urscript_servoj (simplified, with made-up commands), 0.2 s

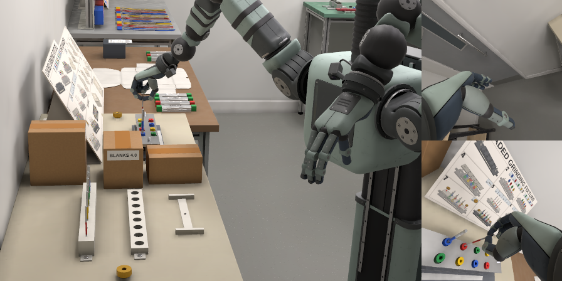R joints 148 28 -78 109 -41 11 -12, 293 -649 142, 9 -10 -99, 68 -72 13, 0, tips 15 31 91, 17 43 92, 5 36 59, -8 35 52. L joints 166 55 44 99 80 -13 -43, 470 381 330, 0 0 -100, -97 -23 0, 81, tips 13 10 103, 18 -89 104, 3 -89 105, -11 -90 102. Torso joints 728. Base. Camera 1155 1148 718, -49 -80 -33, -86 51 4
right: servoj([2.5794, 0.4826, -1.3642, 1.9097, -0.7171, 0.1874, -0.2024])
right: rq_move(255)
right: set_thumb([0.015, 0.031, 0.091])
right: set_index([0.017, 0.043, 0.092])
right: set_middle([0.005, 0.036, 0.059])
right: set_ring([-0.008, 0.035, 0.052])
left: servoj([2.8912, 0.9555, 0.7680, 1.7206, 1.3911, -0.2325, -0.7537])
left: rq_move(0)
left: set_thumb([0.013, 0.010, 0.103])
left: set_index([0.018, -0.089, 0.104])
left: set_middle([0.003, -0.089, 0.105])
left: set_ring([-0.011, -0.090, 0.102])
set_torso([0.728])
set_base([0.000, 0.000, 0.0000])

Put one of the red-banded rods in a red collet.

right: servoj([2.5795, 0.4833, -1.3643, 1.9073, -0.7170, 0.1860, -0.2015])
right: set_thumb([0.015, 0.033, 0.090])
right: set_index([0.017, 0.041, 0.091])
right: set_middle([0.005, 0.036, 0.060])
right: set_ring([-0.008, 0.034, 0.053])
set_base([0.000, 0.000, 0.0004])
